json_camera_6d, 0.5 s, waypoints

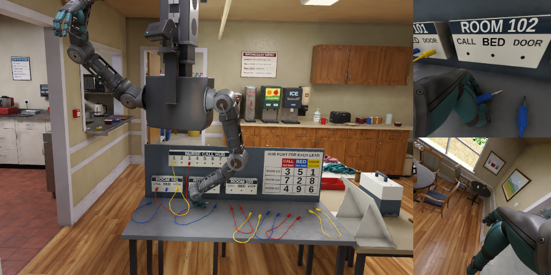R -501 -386 1154, -3 98 19, -26 18 -95, 96, tips 15 -12 123, 21 106 124, 4 106 125, -13 107 122. L -29 444 1962, 41 81 42, 51 18 -84, 15, tips 18 -26 106, 18 -68 107, 7 -43 74, -10 -40 66. Base. Camera 812, 3 -98 -19
{"right": {"position": [-0.501, -0.386, 1.154], "rotation": [0.966, 0.073, -0.247, -0.256, 0.180, -0.950], "gripper": 0.096, "thumb": [0.015, -0.012, 0.123], "index": [0.021, 0.106, 0.124], "middle": [0.004, 0.106, 0.125], "ring": [-0.013, 0.107, 0.122]}, "left": {"position": [-0.029, 0.444, 1.962], "rotation": [0.755, -0.560, 0.341, 0.511, 0.177, -0.841], "gripper": 0.015, "thumb": [0.018, -0.026, 0.106], "index": [0.018, -0.068, 0.107], "middle": [0.007, -0.043, 0.074], "ring": [-0.010, -0.040, 0.066]}, "base": [0.000, 0.000, 0.000]}

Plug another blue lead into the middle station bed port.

{"right": {"position": [-0.501, -0.386, 1.154], "rotation": [0.966, 0.073, -0.247, -0.256, 0.180, -0.950], "gripper": 0.096, "thumb": [0.015, -0.012, 0.123], "index": [0.021, 0.106, 0.124], "middle": [0.004, 0.106, 0.125], "ring": [-0.013, 0.107, 0.122]}, "left": {"position": [-0.029, 0.444, 1.962], "rotation": [0.755, -0.560, 0.341, 0.511, 0.176, -0.841], "gripper": 0.000, "thumb": [0.020, -0.050, 0.096], "index": [0.022, -0.046, 0.096], "middle": [0.007, -0.043, 0.070], "ring": [-0.010, -0.040, 0.062]}, "base": [0.000, 0.000, 0.000]}
